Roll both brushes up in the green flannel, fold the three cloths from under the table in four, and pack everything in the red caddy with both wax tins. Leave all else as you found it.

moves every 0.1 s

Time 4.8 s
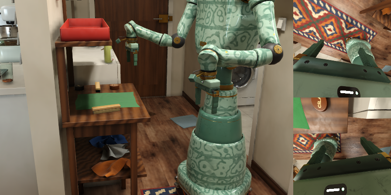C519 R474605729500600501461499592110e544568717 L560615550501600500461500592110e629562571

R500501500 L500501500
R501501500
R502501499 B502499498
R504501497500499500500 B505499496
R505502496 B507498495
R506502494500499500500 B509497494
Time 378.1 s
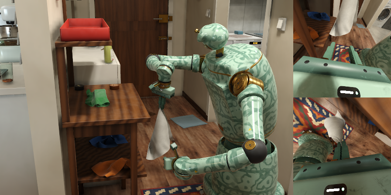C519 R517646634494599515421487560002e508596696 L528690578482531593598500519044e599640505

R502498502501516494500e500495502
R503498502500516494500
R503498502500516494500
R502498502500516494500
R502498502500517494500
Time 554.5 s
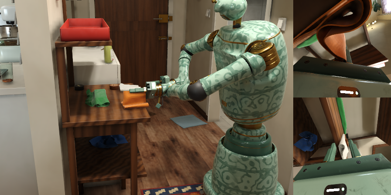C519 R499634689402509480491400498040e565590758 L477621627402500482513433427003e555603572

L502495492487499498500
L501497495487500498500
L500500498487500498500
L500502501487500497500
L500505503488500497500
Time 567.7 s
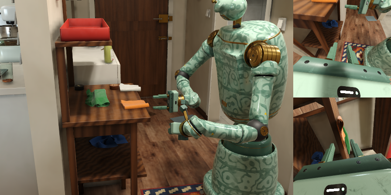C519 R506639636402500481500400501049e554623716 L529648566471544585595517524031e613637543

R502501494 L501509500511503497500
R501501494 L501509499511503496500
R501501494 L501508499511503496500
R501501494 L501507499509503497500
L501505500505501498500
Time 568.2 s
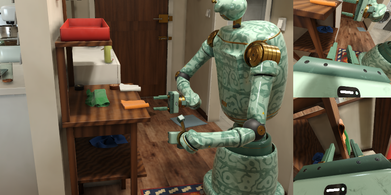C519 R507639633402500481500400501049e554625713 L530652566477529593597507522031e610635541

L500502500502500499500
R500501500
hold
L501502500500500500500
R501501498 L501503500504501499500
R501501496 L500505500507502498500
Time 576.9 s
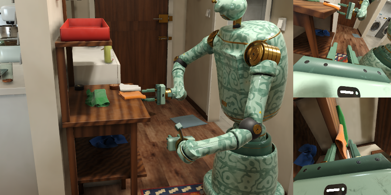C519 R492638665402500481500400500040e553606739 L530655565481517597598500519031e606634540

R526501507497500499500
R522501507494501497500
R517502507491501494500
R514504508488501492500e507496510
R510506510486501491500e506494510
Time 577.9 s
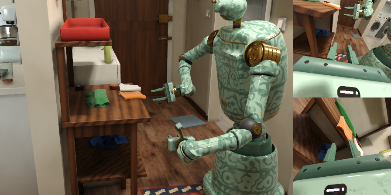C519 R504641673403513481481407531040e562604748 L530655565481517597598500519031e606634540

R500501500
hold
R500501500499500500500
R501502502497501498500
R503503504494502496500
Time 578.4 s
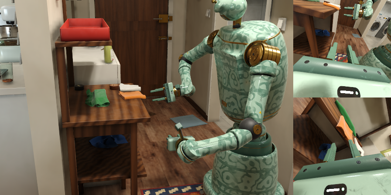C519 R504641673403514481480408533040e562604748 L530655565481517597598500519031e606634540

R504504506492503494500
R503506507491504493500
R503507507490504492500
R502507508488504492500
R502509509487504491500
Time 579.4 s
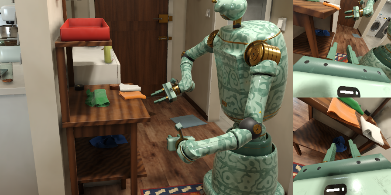C519 R506649681408536485465439571040e567600754 L530655565481517597598500519031e606634540

R499513510486505489500
R499514510485505489500
R498514510486506489500
R498514509487507490500
R497515509487508491500
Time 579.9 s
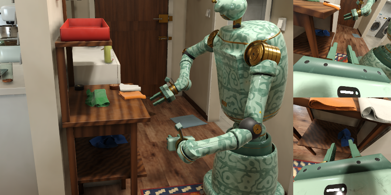C519 R505656686414548484465466587040e568596757 L530655565481517597598500519031e606634540

R496516509488508491500
R495515508489508491500
R494515507490508492500
R495515506490507493500
R494514506491506493500e496497500
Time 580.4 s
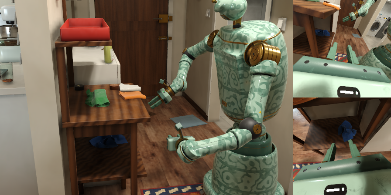C519 R502663690419557485475489596040e569596757 L530655565481517597598500519031e606634540

R495512506492506494500
R495510505494505495500
R498507503
R500503501499501499500
hold
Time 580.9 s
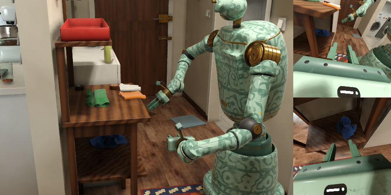C519 R500667693423561485481500598040e568596756 L530655565481517597598500519031e606634540

hold
R500501500
R500505500e504506501 L500505501e501503497
R500513500e509517502 L500513501e503508491
R501521500500500499500e510527502 L500521500500500499500e504515487
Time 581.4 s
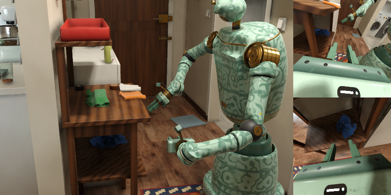C519 R501670693423562485481500598040e569600756 L530657566481518597598500519031e606635539

R500526500e510531502 L501526499e504519486
R500528500e510533501 L501528500e503520489
R500525501e508529501 L500526500e502520491
R501524501e506527501 L500524500e501520492
R500521500e504524501 L500521500e502520492
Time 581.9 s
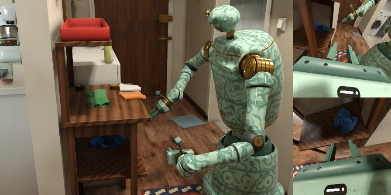C519 R501683693423562485481500598040e573616756 L530670566482518597598499519031e607646534

R500521500e504523501 L501520500e502520492
R500520501e504523501 L501520500e502519492
R501521501e506524500 L500522500e501519493
R501520500e505523500 L500521500e501519492
R500521500e507526499 L500521500e502519492
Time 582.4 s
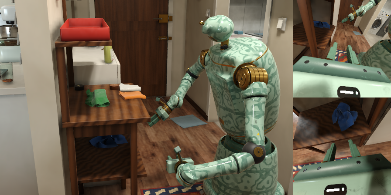C519 R501694692423562485480500598040e576628757 L530682566482518597598499519031e608656530

R499520501e511527498 L500520500e502519491
R500516501500501501500e513527499 L500516500e503517490
R500509501e514523498 L500509500500500501500e503513490
Re514514497 Le502504493
R500500500 L501500500
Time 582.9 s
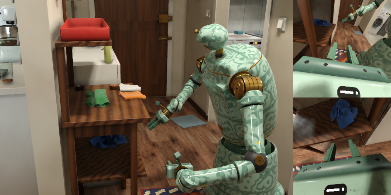C519 R500699692423562485481500598040e582640755 L530687566481518597598500519031e609663526

hold
hold
hold
R498502499503499501497
R494504497506497501495
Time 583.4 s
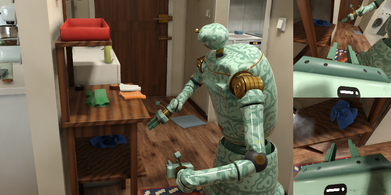C519 R500700692422562486480497598035e583641755 L530687566481518597598500519031e610663526

R492505496509496500500
R491504496510496500497
R490505496511495500500
R489505495511494501496
R488505495512494501500
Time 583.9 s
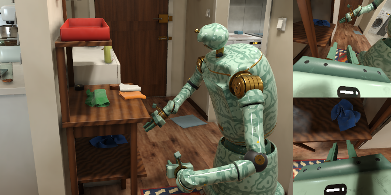C519 R494702690423563491471479593028e577646751 L530687566481518597598500519031e610663526

R488506496514494501496
R487507495514494500500
R486507496515494500496
R485506496515494501500
R484506496515493501495
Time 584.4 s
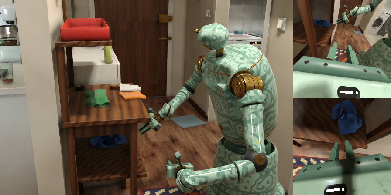C519 R487705688423564500462455581015e571651745 L530687566481518597598500519031e610663526

R484507496516493501500
R484508496516493501497
R484508497516493499500
R483507497516493498497
R484507498515493497500
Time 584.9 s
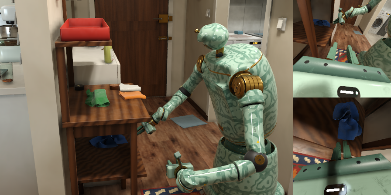C519 R479708686423563508453436561009e563655738 L530687566481518597598500519031e610663526

R484507499515493497500
R484507500515494497500
R485507500515494497500
R484507501514494497500e482499490
R484507502513494497491
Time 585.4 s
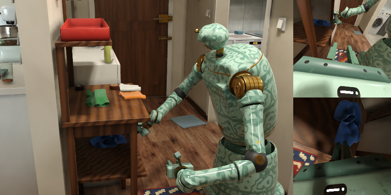C519 R469711687426565517443425534007e554656732 L530687566481518597598500519031e610663526

R483507502513494497500
R483507501512495498500
R482508501508497499500
R482509502504498499500
R482509503
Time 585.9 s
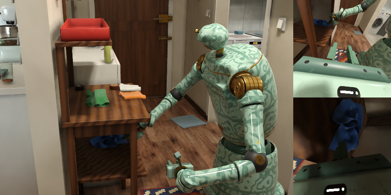C519 R461715688427564522439423519000e547656726 L530687566481518597598500519031e610663526

R484508503
R490506501
hold
hold
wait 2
R501502500
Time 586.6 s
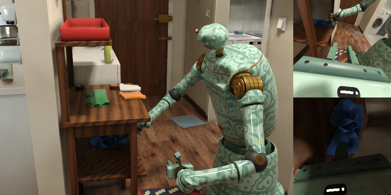C519 R456717688427564522439423519000e544656723 L530687566481518597598500519031e610663526

R501504500
R501505500
R500505500
R500505500
R500505500501500500500
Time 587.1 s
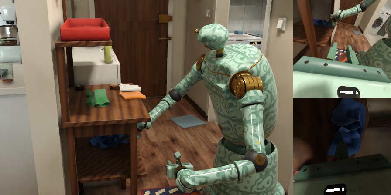C519 R456719688427564522439423519000e544656722 L530687566481518597598500519031e610663526

R501505500
R500501500500500500500
hold
R500501501
hold
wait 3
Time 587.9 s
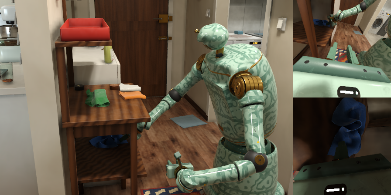C519 R456719689427564522439423519000e544657722 L530687566481518597598500519031e610663526

R502501500
R504501500
R507502499
R508502499
R509502499
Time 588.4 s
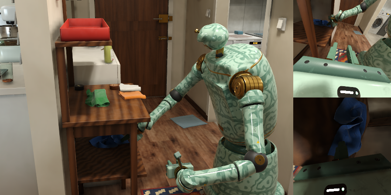C519 R459719688426564522439423519000e546657723 L530687566481518597598500519031e610663526

R510502499
R511502498
R511503498
R512503499
R513502499
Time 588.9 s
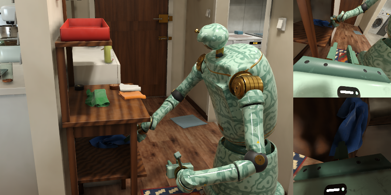C519 R464719688426564522439423519000e549658725 L530687566481518597598500519031e610663526

R513503499
R512503499
R513502498
R512502498
R512503499
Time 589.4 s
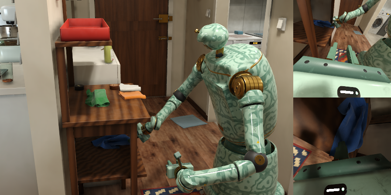C519 R470719687426564522439423518000e553659727 L530687566481518597598500519031e610663526

R511503499
R511502498
R510502499
R509503499
R507503499
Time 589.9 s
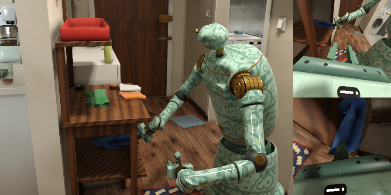C519 R475719686426564522439423518000e555660728 L530687566481518597598500519031e610663526

R506502499
hold
hold
R501500500500500500500
R504496499501501502500
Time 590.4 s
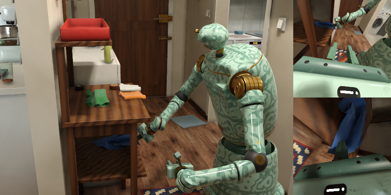C519 R476719686426564522439423518000e556660728 L530687566481518597598500519031e610663526

R506491499501501504510
R510492498502500506506
R513495498502499508507
R516499497503499509500
R519501496503499510508
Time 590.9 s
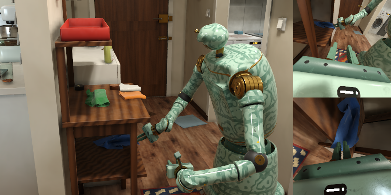C519 R483716684419553524449415515014e561662729 L530687566481518597598500519031e610663526

R521502496503499511500
R521502496503499512507
R518503497503499512500
R514504497503499512513
R510506498503499511500
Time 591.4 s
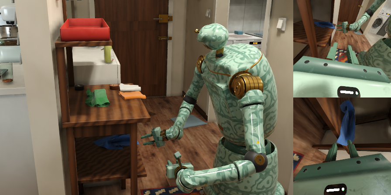C519 R492717682409533524468406509033e569666726 L530687566481518597598500519031e610663526

R507509498503499511511
R505512498503499510500
R504513499502499509508
R502512500502500508500e499506487
R501511500502500506500
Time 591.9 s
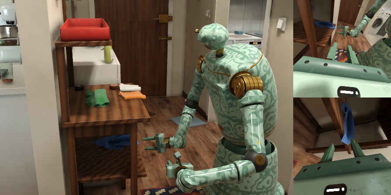C519 R494723682404517524484401504052e571669720 L530687566481518597598500519031e610663526

R501508500501500504500
hold
R500501500
hold
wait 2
R499501501
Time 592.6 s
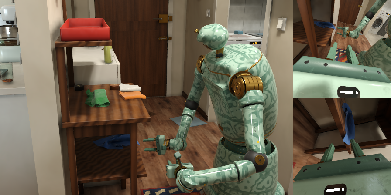C519 R494724682404514524486401503052e571670717 L530687566481518597598500519031e610663526

R497500501
R495500502500500501496
R495500502
R495500502501500501500
R495500502501500501500
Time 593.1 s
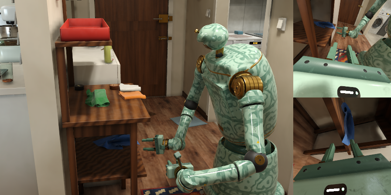C519 R491724683404513524487401503048e570670717 L530687566481518597598500519031e610663526

R494500502500500501500
R494500502500500501500
R494500502500500502495
R495500501
R495500501
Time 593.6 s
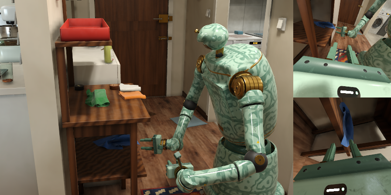C519 R489723684404511524490401503043e568670717 L530687566481518597598500519031e610663526

R495500502501500501500
R495500502
R495500501500499501500
R494500502500499501500
R494500502500500502497
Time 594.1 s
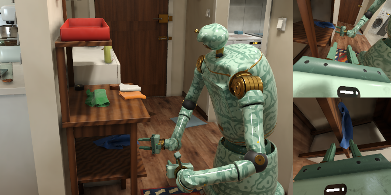C519 R485723685403509524491400502043e567670716 L530687566481518597598500519031e610663526

R494500502
R496500501500500501500
R498500501
hold
hold
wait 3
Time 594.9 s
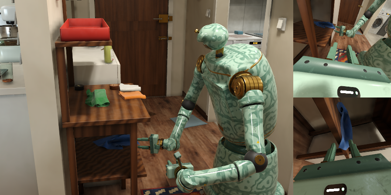C519 R484722685403507524493400502040e566670716 L530687566481518597598500519031e610663526

R500501500500500500480
R500501500500500500460
hold
hold
hold
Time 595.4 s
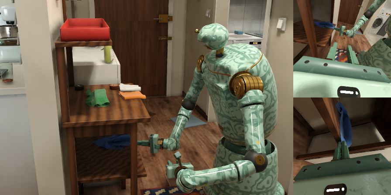C519 R484722685403507524493400502002e566670716 L530687566481518597598500519031e610663526

hold
R505497499500500498500
R510492498500500496500
R512488497499499494500
R512488495499497492500
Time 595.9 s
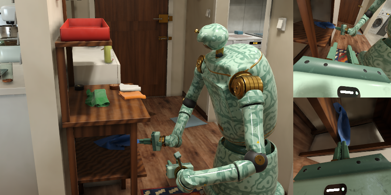C519 R487719684404512523488401502002e568668720 L530687566481518597598500519031e610663526

R513490494499496491500
R514491493498496490500e500489520
R514491491498495490500
R514490490498495489500
R514491488498494488500
